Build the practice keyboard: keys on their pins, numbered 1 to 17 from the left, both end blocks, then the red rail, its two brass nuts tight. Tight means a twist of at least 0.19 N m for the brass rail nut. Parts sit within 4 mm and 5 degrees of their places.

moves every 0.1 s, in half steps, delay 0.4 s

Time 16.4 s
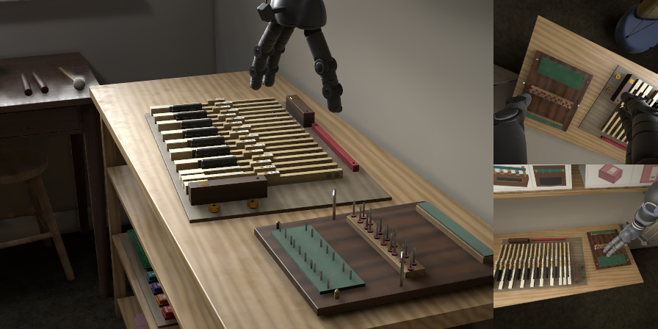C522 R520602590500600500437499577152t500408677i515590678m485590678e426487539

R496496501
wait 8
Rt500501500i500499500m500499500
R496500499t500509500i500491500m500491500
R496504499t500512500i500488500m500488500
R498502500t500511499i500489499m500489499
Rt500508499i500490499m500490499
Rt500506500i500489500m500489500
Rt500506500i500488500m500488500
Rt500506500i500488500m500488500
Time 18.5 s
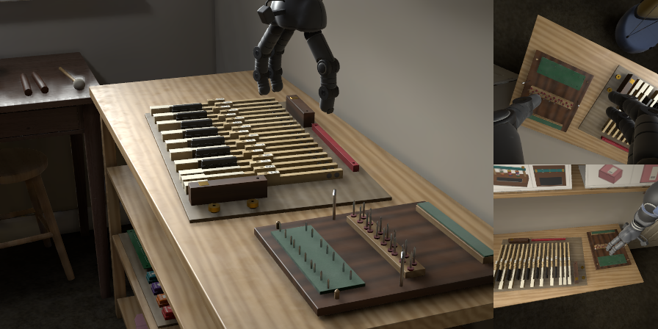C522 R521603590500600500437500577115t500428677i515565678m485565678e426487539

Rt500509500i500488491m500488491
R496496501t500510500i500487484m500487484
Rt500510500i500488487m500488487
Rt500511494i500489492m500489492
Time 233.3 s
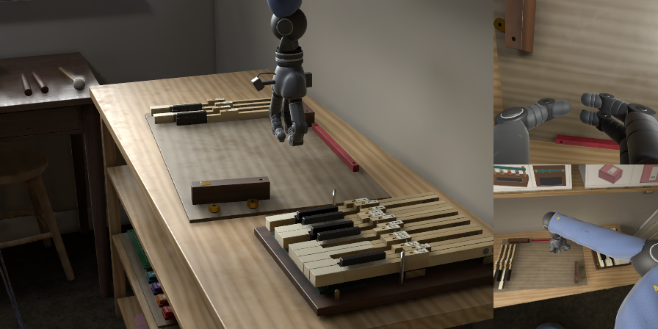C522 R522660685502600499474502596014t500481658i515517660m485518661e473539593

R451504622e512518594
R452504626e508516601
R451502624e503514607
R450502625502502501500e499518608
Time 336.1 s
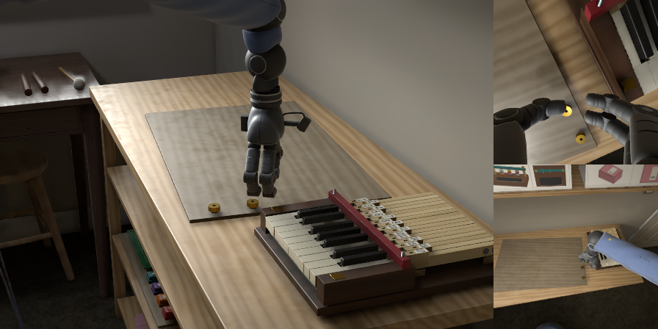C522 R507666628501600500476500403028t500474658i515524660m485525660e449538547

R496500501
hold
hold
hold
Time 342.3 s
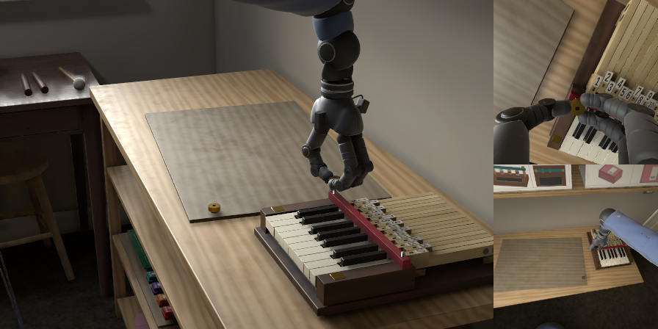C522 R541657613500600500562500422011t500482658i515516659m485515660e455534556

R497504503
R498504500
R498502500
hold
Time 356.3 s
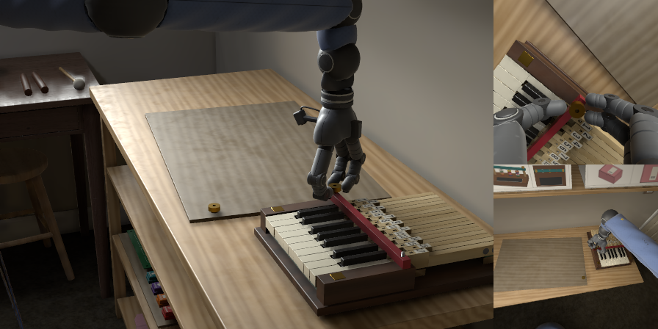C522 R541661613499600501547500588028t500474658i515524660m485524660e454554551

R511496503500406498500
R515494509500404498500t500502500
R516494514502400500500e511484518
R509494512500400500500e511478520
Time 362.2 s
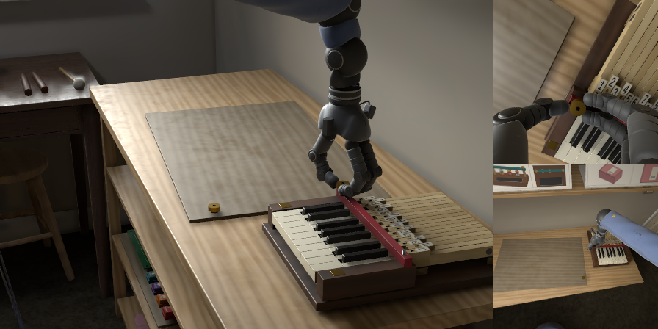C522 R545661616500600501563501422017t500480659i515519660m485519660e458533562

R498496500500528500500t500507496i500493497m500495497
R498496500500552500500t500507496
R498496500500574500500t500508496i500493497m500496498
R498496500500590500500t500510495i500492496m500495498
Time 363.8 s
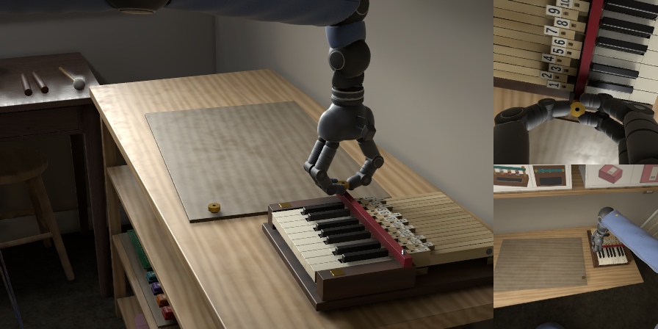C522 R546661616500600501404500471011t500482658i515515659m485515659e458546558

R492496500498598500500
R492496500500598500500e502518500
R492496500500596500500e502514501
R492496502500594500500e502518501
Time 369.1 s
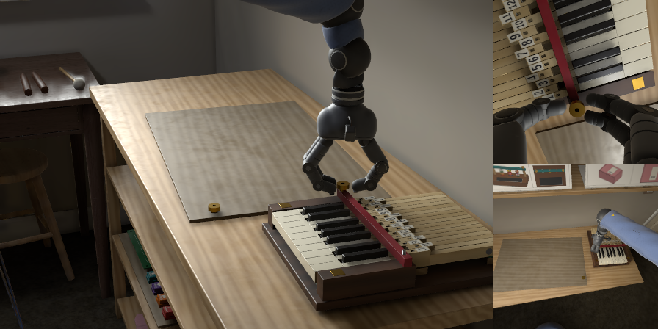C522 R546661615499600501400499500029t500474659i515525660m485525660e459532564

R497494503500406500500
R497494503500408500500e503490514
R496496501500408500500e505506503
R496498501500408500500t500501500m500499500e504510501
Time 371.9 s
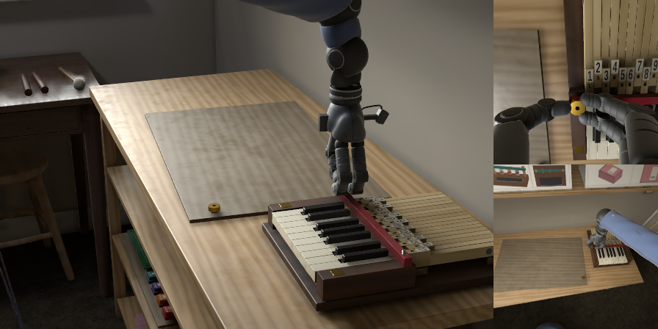C522 R545660616500600501498501400012t500482657i515516659m485516659e458535562

R496498499500596500500
R496498499500598500500e504522499
R496498499500598500500
R494498500500596500500
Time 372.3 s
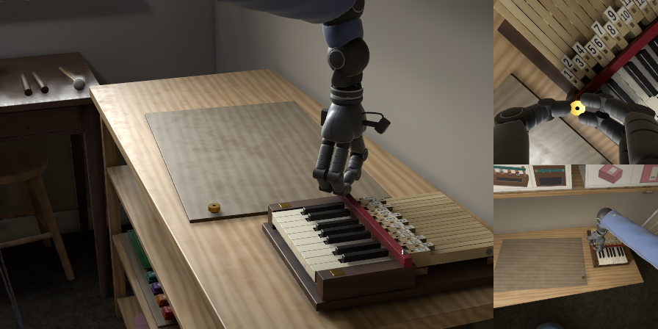C522 R546660616500600501437500422012t500482657i515516659m485515659e458538560

R494498500500596500500
R494498500498596500500e502518500
R494498500498596500500
R492498500500596500500
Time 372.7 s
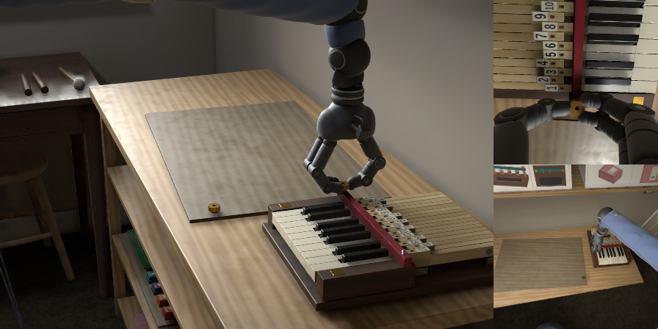C522 R546660616500600501401500486012t500481657i515516659m485515658e458543559

R492498500500598500500
R492498500500596500500e502518500
R492498502500594498500e502516500
R492498502498592499500e502520500
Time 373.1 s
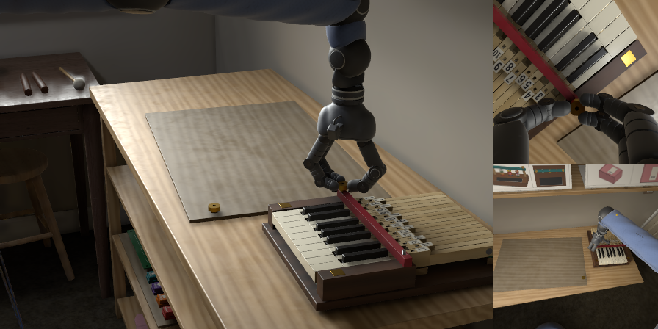C522 R546660615499600501417499556011t500481657i515515659m485515658e458547558

R492498502500592500500e502522500
R492498502500592500500e502518501
R490498502500592500500e502516501
R491498504500590500500e502516501
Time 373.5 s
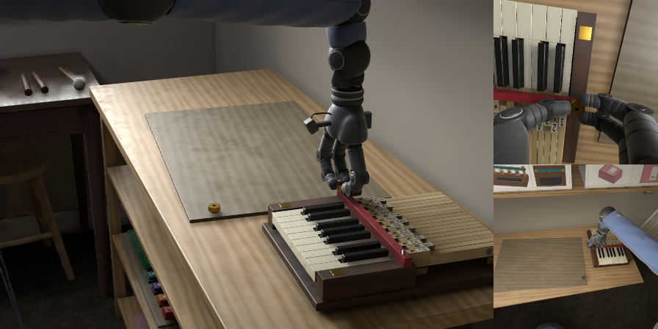C522 R546660615500600501486499599011t500482657i515515659m485515659e457551556

R493498504500592500500
R493498504500592500500
R493498504498592500500
R493498506498592500500e506516507
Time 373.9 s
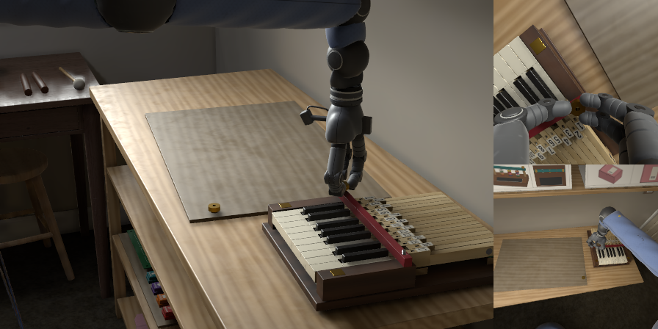C522 R545660615500600501546499589011t500482657i515515659m485516659e457553555

R495498505500594500500e503512503
R495498503500592500500
R495498503500586500500e503506505
R497498503500576500500e504482507
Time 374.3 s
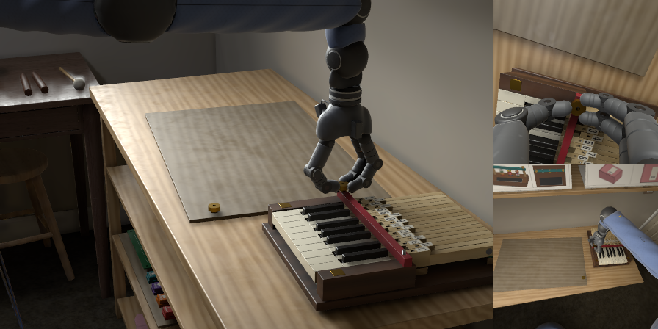C522 R545660615499600501596500529011t500483657i515516659m485516659e457557555

R497498503498556500500e505468511
R496498501500528500500
R496498501
hold
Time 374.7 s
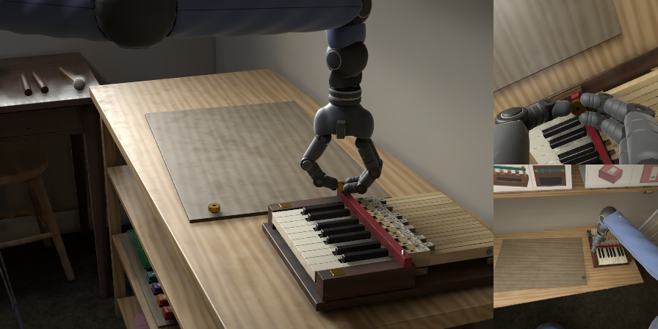C522 R545660616500600501595501469011t500483657i515516659m485516659e457558555

hold
R496498501500498500500t500505498i500496499m500496499
R496498501500496500500t500501500i500499500m500499500e504490507
Rt500499500i500501500m500501500
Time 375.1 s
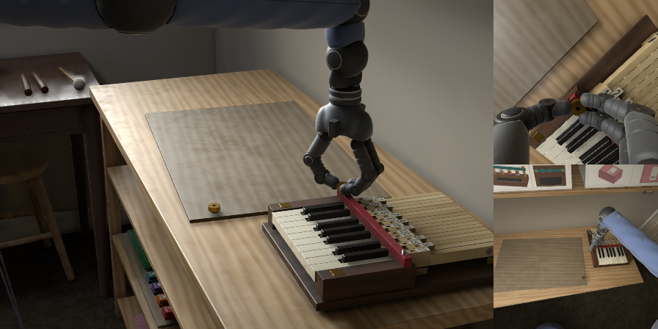C522 R545660616500600501583501445011t500483657i515516659m485516659e457554555

R496498501500492500500t500498500i500502500m500503500
R498498499500470500500t500496500i500503500m500504500
R498498499500446498500t500493501i500506500m500506500
R498496500500424498500t500494500i500507500m500506500
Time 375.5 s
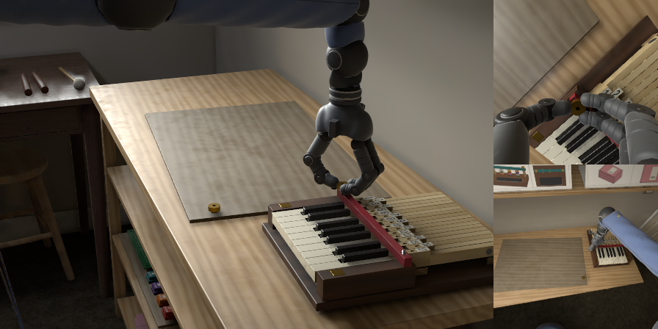C522 R545660616499600501584501446013t500482658i515517659m485516659e457552556

R496494501500410500500m500505501e504486509
R498496500500406500500t500498500i500502500
R498496500500404500500i500500501m500501501
R498496500500402500500t500500501e505484511
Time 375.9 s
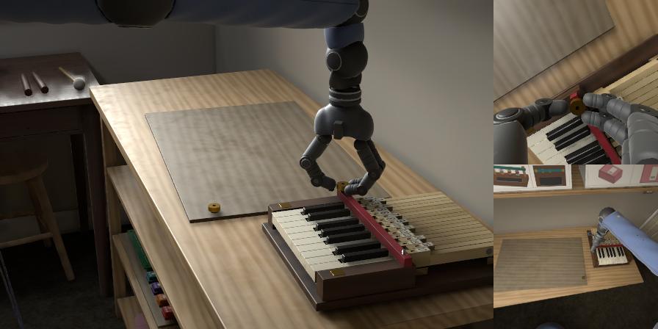C522 R545661615500600501596500473023t500476658i515522659m485521659e457551556

R500496500500404500500
R500494500500404500500
R498496500500402500500e505488511
R498496500500402500500
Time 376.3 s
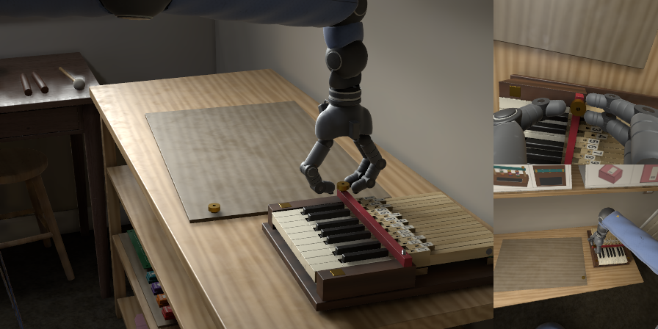C522 R545661615500600501590500544030t500473658i515525660m485525660e457548556

R499494502500404500500
R500496502500404500500e506482515
R500496502500404500500
R499496502500404500500
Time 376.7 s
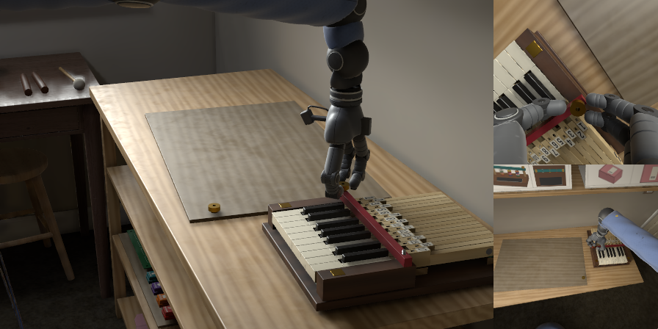C522 R545661615500600501527500596029t500474659i515525660m485525660e458543558

R499496502500404500500e503484512
R499496502500404500500
R499496502500402500500e504480515
R499496502500404500500
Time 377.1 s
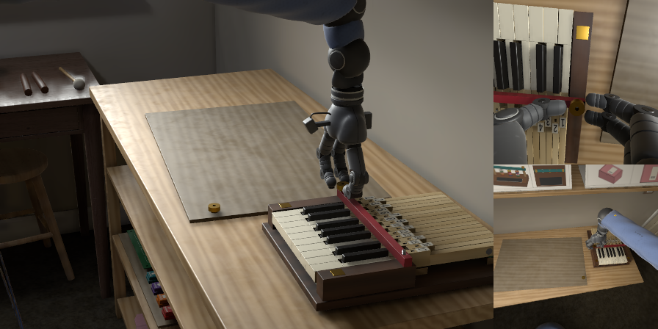C522 R546661615499600501455499589029t500474659i515525660m485525660e458539560

R499494502500404498500
R499494502500404498500e504480517
R497496503500402500500
R497496503500402500500e505478521
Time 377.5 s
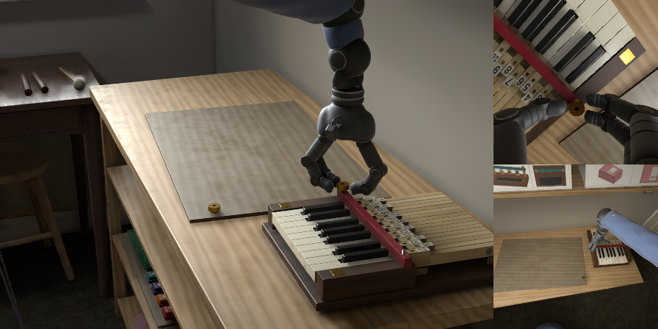C522 R546661615499600501410499543029t500474659i515525660m485525660e458534562

R497496503500402500500
R497494503500400500500
R497496503500402500500
R496496501500408500500
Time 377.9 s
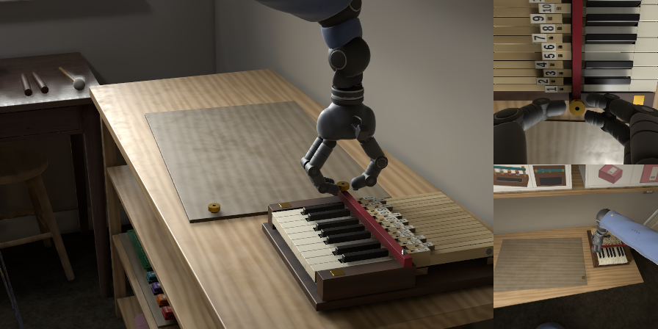C522 R546661616500600500405500470029t500474659i515525660m485525660e459529565

R496496501500408500500e504500507
R496496501500408500500t500501500i500499500m500499500e504512499
R496496499500410500500e504512499
R496496501500410500500t500505498i500496498m500496498e505508505
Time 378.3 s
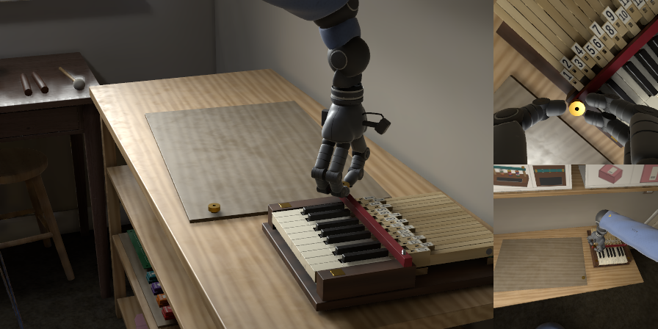C522 R545661616499600500459500409029t500474659i515525660m485525660e459522570

R496498501500414500500t500501499i500499499m500499499e504514499
R497496503500426500500t500504498i500496498m500496498e503532487
R496496501500448500500t500499501i500500501m500500501e504538484
R496498499500476500500t500503500i500497500m500497500
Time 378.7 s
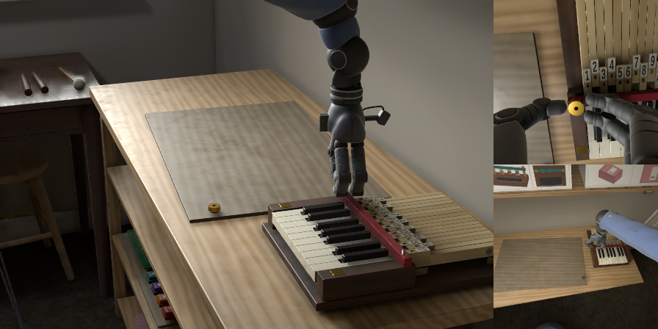C522 R545661616499600501519501402027t500475658i515524660m485524660e459522569

Rt500500501i500500501m500500501
Rt500502500i500499500m500499500
Rt500500501i500500501m500500501
Rt500499501i500496501m500496501
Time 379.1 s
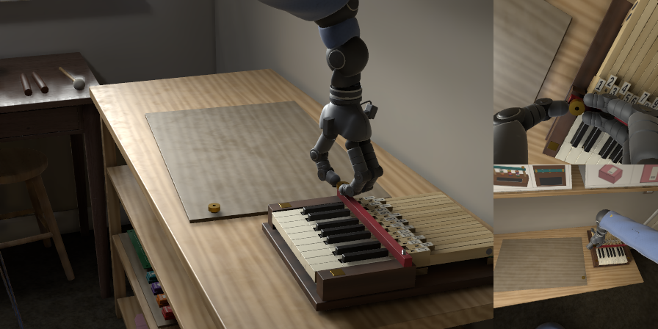C522 R545661616500600501562501422022t500477658i515522659m485522659e458526566

R496496501e503518497
Rt500499500i500495500m500495500e502522493
Ri500500499m500498500
R496496501500502500500t500505498i500496498m500497498
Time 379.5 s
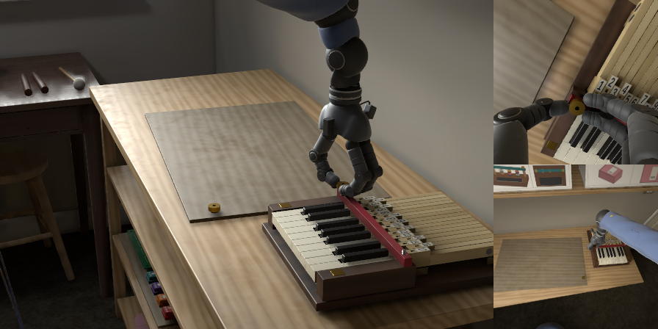C522 R545661616500600500563501422020t500478658i515521660m485521660e458526566

Rt500510495i500493496m500494496
R497496503500512500500i500492496
R497496503500536500500t500508496i500491496m500494498
R496494501500560500500t500508496i500490496
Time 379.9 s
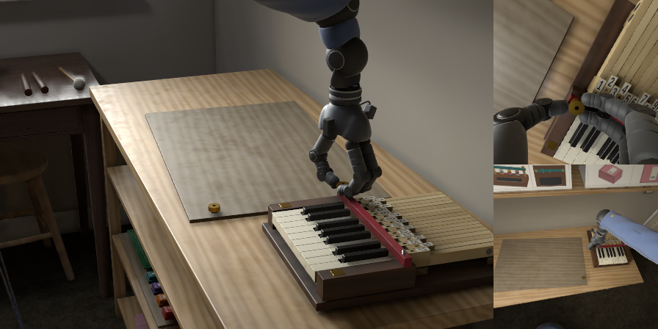C522 R545661616500600501563501422018t500477659i515518660m485517660e458528564

R498494500500580500500t500509496i500490496m500494498
R499496502500594500500t500511495i500489495m500494497
R496496501500598500500t500511494m500493497e505528497
R496496501500596500500
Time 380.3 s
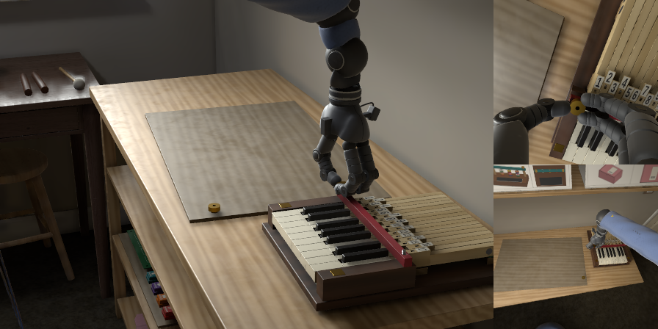C522 R545661616500600501547501412012t500481657i515517660m485514658e458530564

R496496501500596500500
R496496499500596500500
R496496499498596499500e504522499
R496496499498596499500
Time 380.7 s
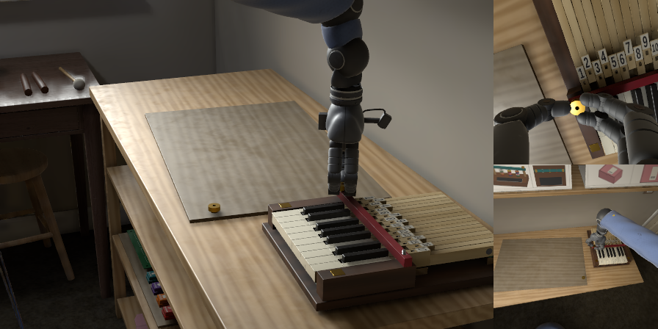C522 R545661616499600501478501403011t500481658i515516660m485513659e458535562

R496496499500598500500
R494496500500598500500e504524499
R494496500500596500500
R494496500500596500500
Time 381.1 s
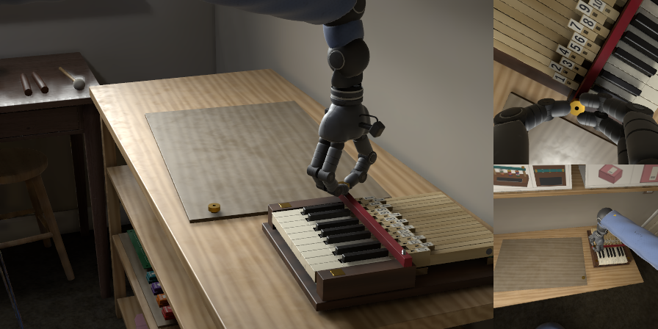C522 R546661616500600500418500443011t500481658i515515660m485513659e458540560

R494496500500598500500e501520498
R494496500500598498500
R494496500498596500500
R491496498500596500500
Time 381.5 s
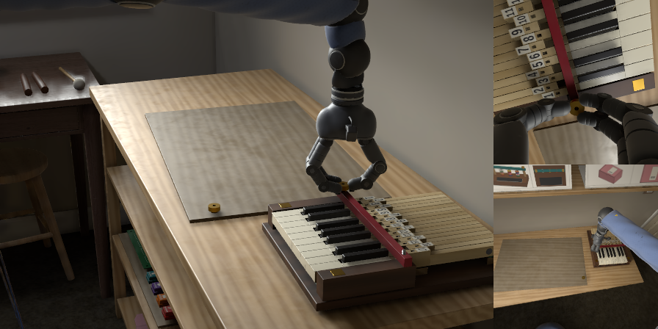C522 R546661616499600501401499514010t500481658i515514659m485513659e458544558

R492498500500594500500e502516500
R492496500500592500500
R492496500498592500500
R492496500498592500500
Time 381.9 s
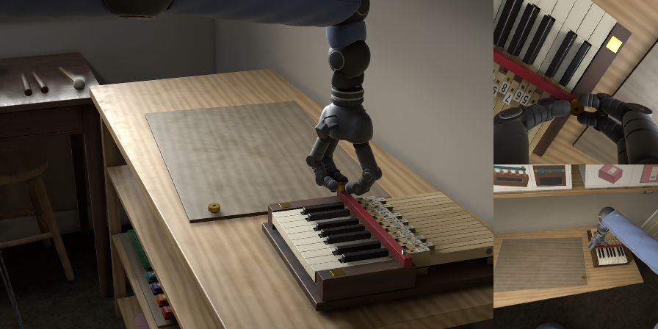C522 R546661615499600501437499578010t500481658i515514659m485513659e458548557

R492496500500592500500
R490496502500592500500e502516501
R490498502500594500500e503510503
R492496502500592500500
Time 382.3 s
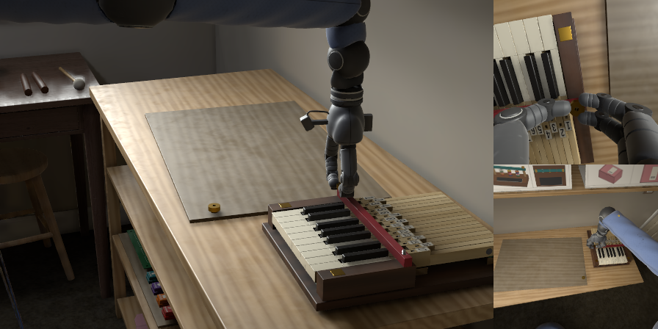C522 R545661615499600501504499600010t500481657i515514659m485514659e457551556

R492496502498592500500
R492498502498590500500
R493496504500580500500e503494505
R492496502500564500500e505466511
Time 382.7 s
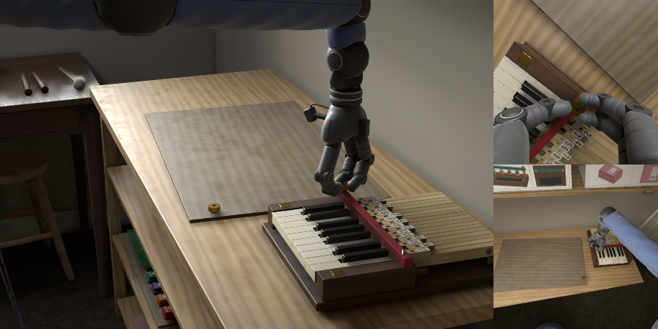C522 R545661615500600501569499573010t500482657i515514660m485515659e457554555

R494496501500536498500e505470511
hold
R494496501500502500500
hold
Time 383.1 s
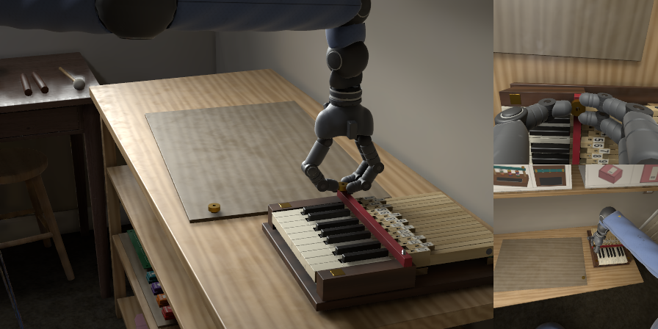C522 R545661616499600501598500517010t500483657i515515660m485515659e457555555

R494496500500498500500
hold
R494496501500500500500
R494496501500518500500e504494507
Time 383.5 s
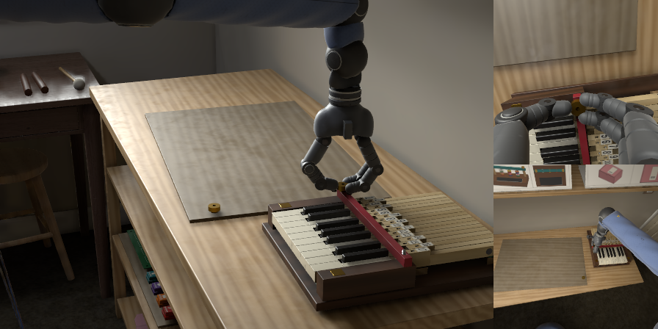C522 R545661616500600501600500506010t500483657i515515660m485515659e457551556

R494496501500538500500e505480511
R494496501500548500500e505476513
R494496501500546500500
R494494501500530500500
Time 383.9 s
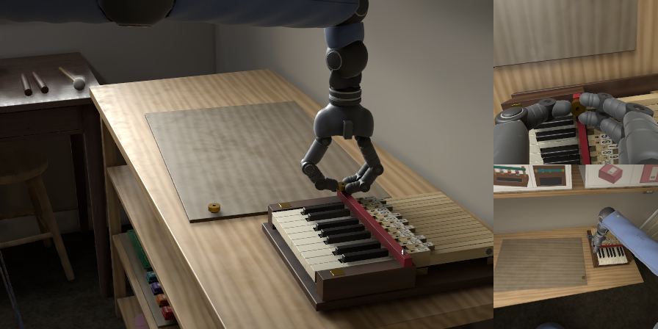C522 R545661616500600501600500504010t500483657i515515660m485515659e457551556

R494496500
hold
hold
R494496500500522500500
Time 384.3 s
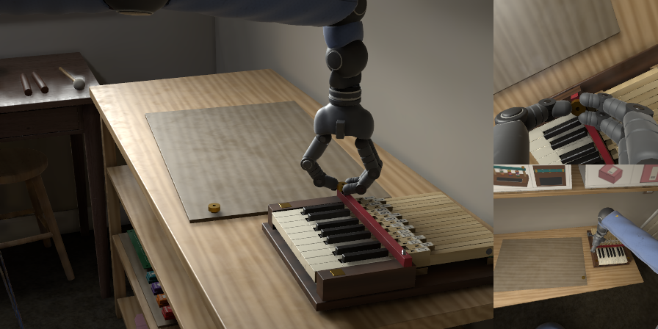C522 R545661616500600501596501471010t500483657i515515660m485515659e457547557

R494496501500542500500e503506503
R494496501500540500500
R494496501500532500500
R494496501500530500500e500538494
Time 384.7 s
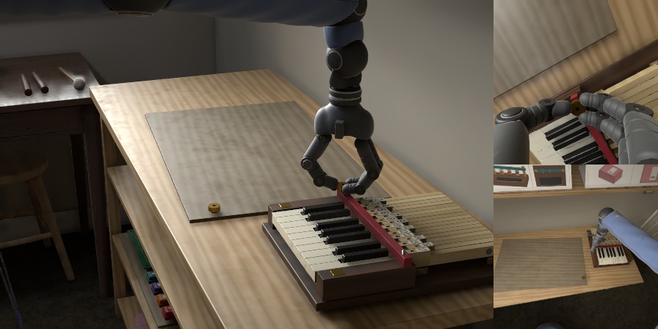C522 R545661616499600501594501467010t500483657i515515660m485515659e457547557

R494496500500522500500e500546492
hold
hold
Rt500508496
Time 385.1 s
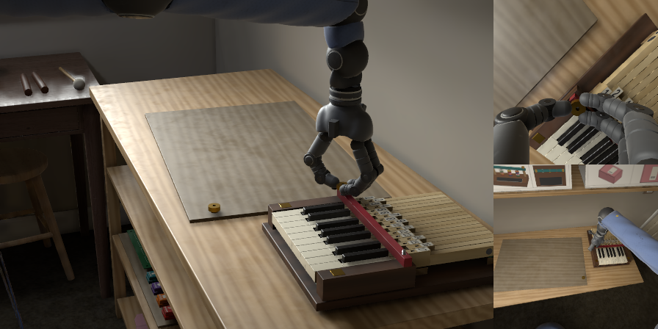C522 R545661616500600501579501439010t500483657i515515660m485516660e457550556

R494496500500498500500t500504498i500496498m500496498e503498505
Rt500499500i500501500m500500501e504492507
R494496500500492498500t500498500i500502500m500502500
R494496500500470498500t500497500i500502500m500503500
